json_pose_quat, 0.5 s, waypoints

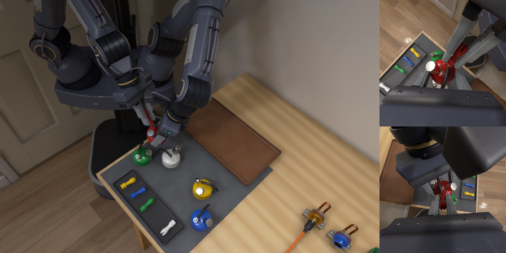R 414 133 177, 38 35 -86, 76 -64 7, 15. L 439 159 135, -12 -41 -91, -96 29 0, 59. Camera 953 160 855, -59 11 -80, 10 99 6
{"right": {"position": [0.414, 0.133, 0.177], "rotation": [0.081, -0.870, -0.413, -0.255], "gripper": 0.015}, "left": {"position": [0.439, 0.159, 0.135], "rotation": [0.174, 0.583, -0.783, 0.131], "gripper": 0.059}}

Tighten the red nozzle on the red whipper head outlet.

{"right": {"position": [0.414, 0.132, 0.177], "rotation": [0.081, -0.871, -0.412, -0.255], "gripper": 0.028}, "left": {"position": [0.439, 0.159, 0.136], "rotation": [0.174, 0.584, -0.782, 0.132], "gripper": 0.049}}
